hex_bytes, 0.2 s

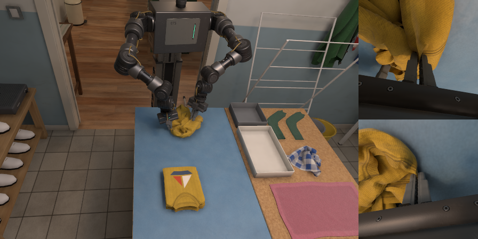R 59 1049 1038, 20 98 7, -92 21 -32, 2. L 192 1002 1081, -18 95 -25, 80 -1 -60, 6. Base. Camera 1889, 8 68 73, 99 -11 0

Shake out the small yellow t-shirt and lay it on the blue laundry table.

800800800800800800F90800800800800800800FD9800800800
